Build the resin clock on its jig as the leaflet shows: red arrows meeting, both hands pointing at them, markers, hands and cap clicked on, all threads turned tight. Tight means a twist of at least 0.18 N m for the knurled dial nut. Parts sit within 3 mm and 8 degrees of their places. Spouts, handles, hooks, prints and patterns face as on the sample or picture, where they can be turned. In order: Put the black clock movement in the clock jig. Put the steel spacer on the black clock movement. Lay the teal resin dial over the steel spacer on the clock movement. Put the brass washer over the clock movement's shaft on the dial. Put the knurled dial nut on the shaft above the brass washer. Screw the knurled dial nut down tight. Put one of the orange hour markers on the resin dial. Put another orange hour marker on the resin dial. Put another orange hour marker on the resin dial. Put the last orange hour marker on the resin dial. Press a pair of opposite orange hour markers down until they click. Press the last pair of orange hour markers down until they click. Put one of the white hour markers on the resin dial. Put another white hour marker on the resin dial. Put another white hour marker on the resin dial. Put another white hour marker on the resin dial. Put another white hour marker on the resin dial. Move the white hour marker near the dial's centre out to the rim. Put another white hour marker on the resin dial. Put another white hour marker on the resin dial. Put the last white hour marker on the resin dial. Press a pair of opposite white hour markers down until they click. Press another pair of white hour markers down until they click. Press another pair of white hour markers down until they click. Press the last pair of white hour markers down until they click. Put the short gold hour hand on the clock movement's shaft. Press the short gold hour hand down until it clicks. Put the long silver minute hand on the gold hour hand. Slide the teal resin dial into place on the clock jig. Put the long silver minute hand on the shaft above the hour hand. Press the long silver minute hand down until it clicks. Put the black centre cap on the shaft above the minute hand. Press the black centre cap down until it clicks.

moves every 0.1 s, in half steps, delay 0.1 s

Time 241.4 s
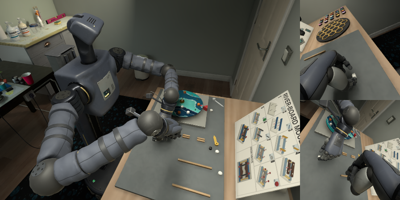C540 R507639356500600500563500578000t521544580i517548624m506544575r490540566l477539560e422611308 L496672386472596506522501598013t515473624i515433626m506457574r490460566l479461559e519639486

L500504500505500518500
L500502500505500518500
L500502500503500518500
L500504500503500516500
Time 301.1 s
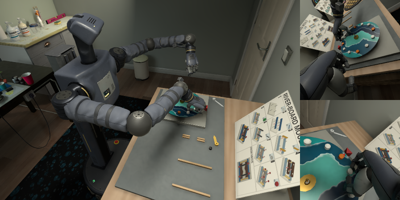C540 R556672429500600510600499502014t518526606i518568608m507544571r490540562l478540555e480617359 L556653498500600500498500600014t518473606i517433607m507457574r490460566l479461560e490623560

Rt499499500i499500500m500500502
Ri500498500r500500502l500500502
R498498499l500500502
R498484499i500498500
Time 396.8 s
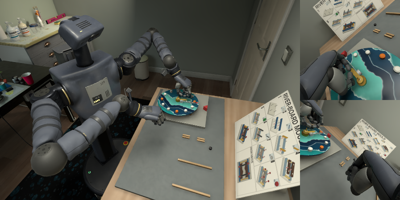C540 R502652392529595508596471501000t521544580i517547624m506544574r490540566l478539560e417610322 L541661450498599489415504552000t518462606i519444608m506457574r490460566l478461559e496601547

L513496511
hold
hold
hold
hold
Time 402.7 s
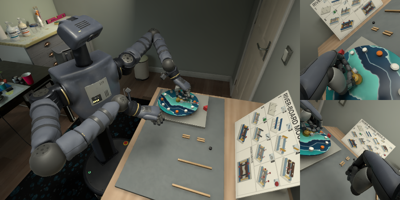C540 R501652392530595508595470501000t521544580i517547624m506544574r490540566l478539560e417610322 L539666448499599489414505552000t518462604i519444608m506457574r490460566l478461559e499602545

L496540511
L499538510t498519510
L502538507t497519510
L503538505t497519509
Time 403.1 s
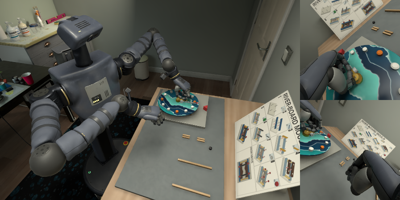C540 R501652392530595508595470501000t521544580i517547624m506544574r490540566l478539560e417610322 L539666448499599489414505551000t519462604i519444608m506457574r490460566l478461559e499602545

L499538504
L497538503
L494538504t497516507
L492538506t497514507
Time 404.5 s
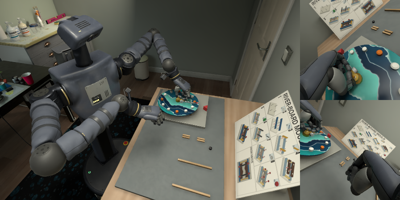C540 R501652392530595508595470501000t521544580i517547624m506544574r490540566l478539560e417610322 L539667448498599489414504552000t518462599i519444608m506457574r490460566l478461559e499602545

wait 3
L500536506
L500538506
L499540508
hold
L497540510t498508507
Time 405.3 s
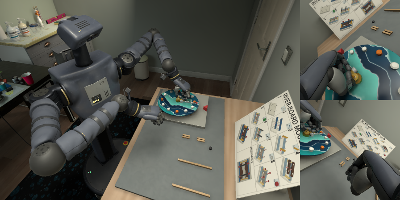C540 R501652392530595508595470501000t521544580i517547624m506544574r490540566l478539560e417610322 L539667448498599489414504552000t518462599i519444608m506457574r490460566l478461559e499602545

L499540510
L503540511
L505540510
L506538506
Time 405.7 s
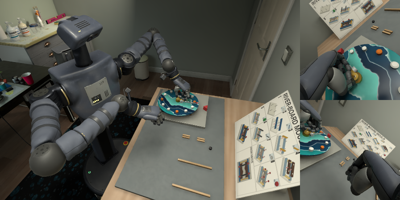C540 R501652392530595508595470501000t521544580i517547624m506544574r490540566l478539560e417610322 L539668449498599490414504551000t516464601i519446606m506457574r490460566l478461559e499601545

L500526500t501502505i499497504
L499526497t501500504
L497526497t502499505
L494528500t502499504
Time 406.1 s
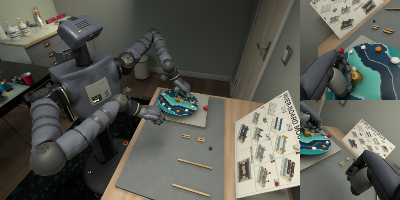C540 R501652392530595508595470501000t521544580i517547624m506544574r490540566l478539560e417610322 L539668449499599488414506551000t516465602i519446605m506457574r490460566l478461559e499602545

Lt501499504
L494528506t501498504
L496528505t502502503i500499502
L501528504t502500502i500501501m500500498r500500498l501500499
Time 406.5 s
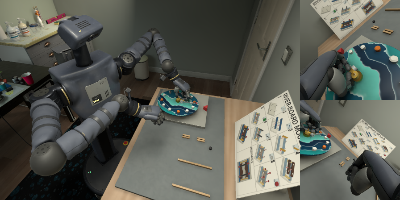C540 R501652392530595508595470501000t521544580i517547624m506544574r490540566l478539560e417610322 L539668449500599488414506551000t516462603i519444605m506457574r490460566l478461559e498601545

L501528503t502498501i500504500m501500497r500500497l501499497
hold
Lm500500497r500500497l501500497
Lm500500497r500500497l500500498
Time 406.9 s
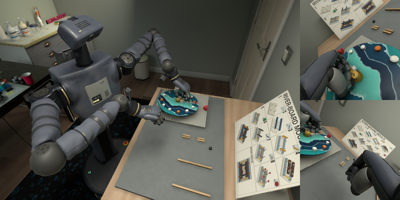C540 R501652392530595508595470501000t521544580i517547624m506544574r490540566l478539560e417610322 L539668449500599488414506551000t516462602i519446604m507457571r490460563l479460556e499601545

hold
L497512503m500500497r500500497l500500498
L497490501e514518494
L496478499t501498501i500502501m500500497r500499497l500499498
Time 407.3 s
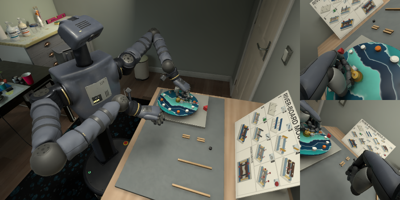C540 R502652392529595508596471501000t521544580i517547624m506544574r490540566l478539560e417610322 L539668449498599489414504551000t517461603i519447605m507456567r490460560l479460554e498602545

L496474499t501497500i500503500m500500497l500499498
L496478501t500501503i499497503m500500505r500500505l500501504
L497480501m500499505l500501505
L499490502m500499505
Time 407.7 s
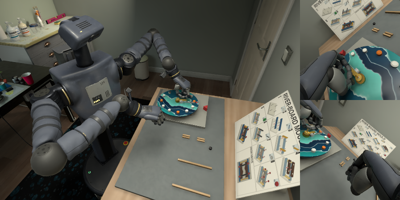C540 R502652392529595508596470501000t521544580i517547624m506544574r490540566l478539560e417610322 L539662448499599489414504551000t518461606i519445608m507457570r491460562l479461556e498602546

L499498502i500499500m500499503l500500502
Lr500500502l500500502
R497500501
L497508501m500500502
L497512501
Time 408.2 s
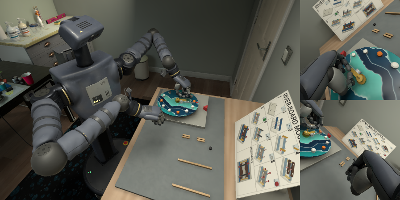C540 R502652392529595508596471501000t521544580i517547624m506544574r490540566l478539560e417610322 L539662448499599489414504551000t517461607i519444608m507456573r491460565l478461559e498602546

hold
Lm499501501
hold
hold
hold
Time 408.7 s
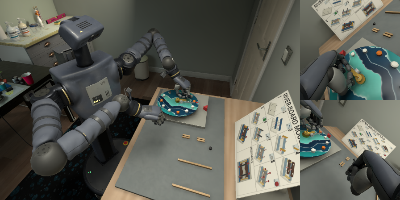C540 R502652392529595508596471501000t521544580i517547624m506544574r490540566l478539560e417610322 L539663448498599489414504551000t517461607i519444608m506457575r491460565l478461559e498602546

L504494506
L511486510
L518486516
L522492517
L515496513
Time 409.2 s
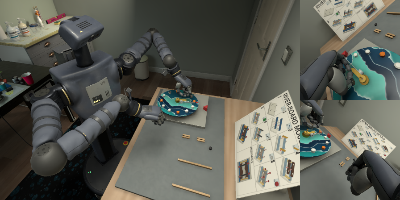C540 R502652392529595508596471501000t521544580i517547624m506544574r490540566l478539560e417610322 L542660450499599489414504551000t517461607i519444608m506457575r491460565l478461559e496601547

hold
hold
hold
hold
L489504496
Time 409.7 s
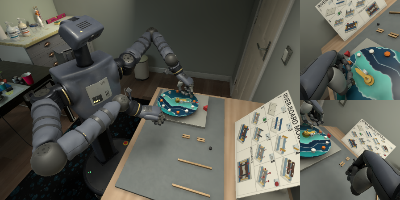C540 R502652392529595508596471501000t521544580i517547624m506544574r490540566l478539560e417610322 L543660451499599489414504551000t517461607i519444608m506457575r491460565l478461559e496601547

L480508491
L478508489
L480510489
L487512494
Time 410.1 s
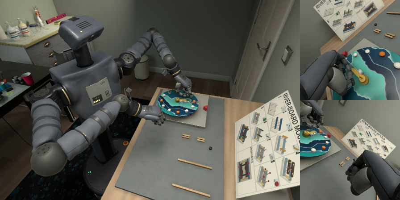C540 R502652392529595508596471501000t521544580i517547624m506544574r490540566l478539560e417610322 L540661448499599489414504551000t517461607i519444608m506457575r491460565l478461559e497602546

L492514498
L496510499
hold
hold
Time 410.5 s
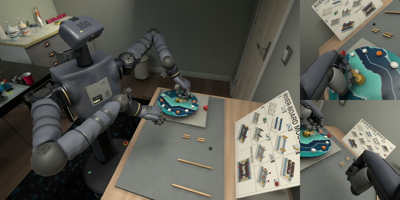C540 R502652392529595508596471501000t521544580i517547624m506544574r490540566l478539560e417610322 L539663448498599489414504551000t517461607i519444608m506457575r491460565l478461559e498602545

hold
hold
hold
L499500502
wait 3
L497504503
L497508503
L497510501
L497508501
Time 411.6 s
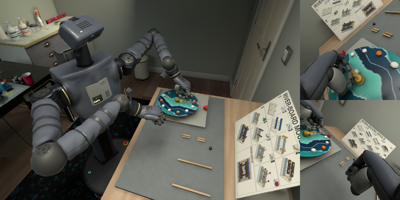C540 R502652392529595508596471501000t521544580i517547624m506544574r490540566l478539560e417610322 L539664448499599489414504551000t517461607i519444608m506457575r491460565l478461559e499602545

L499506502500506500500
L499504504498512499500
L499502504498516499500
L497500501500514500500
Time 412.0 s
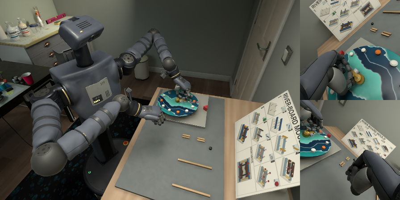C540 R502652392529595508596471501000t521544580i517547624m506544574r490540566l478539560e417610322 L539665448498599489417505556000t517461607i519444608m506457575r491460565l478461559e497601546

L499500502500510500500
hold
hold
hold
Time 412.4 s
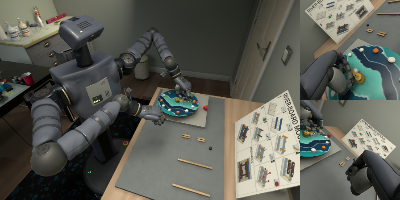C540 R502652392529595508596471501000t521544580i517547624m506544574r490540566l478539560e417610322 L539664448497599489421505561000t517461607i519444608m506457575r491460565l478461559e497601546

L497502501500502500500
L497502501500508500500
L497500501500514500500
L499500502500516500500
L499502502500514500500
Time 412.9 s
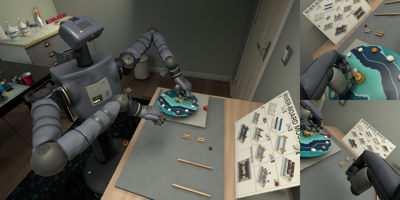C540 R502652392529595508596471501000t521544580i517547624m506544574r490540566l478539560e417610322 L539664448496599489425504566000t517461607i519444608m506457575r491460565l478461559e496600546

L497502501498512499500
hold
L499500502500502500500
hold
